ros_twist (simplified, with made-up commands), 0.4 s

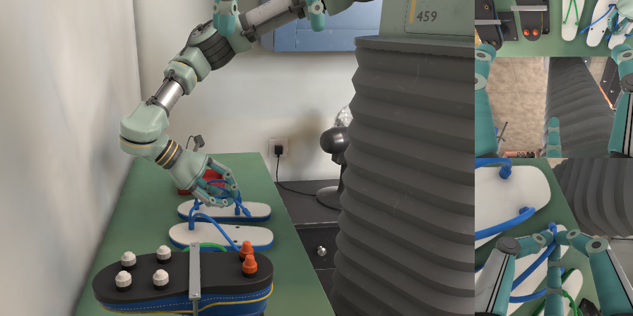R 330 -312 865, -67 36 -65, 12 92 38, 4, tips 0 -10 146, 9 6 146, -7 4 145. L 446 -81 1241, 0 0 -100, 0 -100 0, 142, tips 0 82 147, 71 -41 147, -71 -41 147. Base. Camera 774 336 1257, -55 -76 -36, -81 59 0

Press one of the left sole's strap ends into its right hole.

right_twist: {linear: {x: 0.005, y: 0.039, z: -0.016}, angular: {x: -0.08, y: -0.11, z: -0.34}}
right_gripper: {position: 0.000}
right_thumb: {thumb_x: 0.000, thumb_y: 0.000, thumb_z: 0.000}
right_index: {index_x: 0.000, index_y: 0.000, index_z: 0.000}
right_middle: {middle_x: 0.000, middle_y: 0.000, middle_z: 0.000}
left_twist: {linear: {x: 0.000, y: 0.000, z: 0.000}, angular: {x: 0.00, y: 0.00, z: 0.00}}
left_gripper: {position: 0.142}
left_thumb: {thumb_x: 0.000, thumb_y: 0.000, thumb_z: 0.000}
left_index: {index_x: 0.000, index_y: 0.000, index_z: 0.000}
left_middle: {middle_x: 0.000, middle_y: 0.000, middle_z: 0.000}
cmd_vel: {linear: {x: 0.000, y: 0.000}, angular: {z: 0.000}}
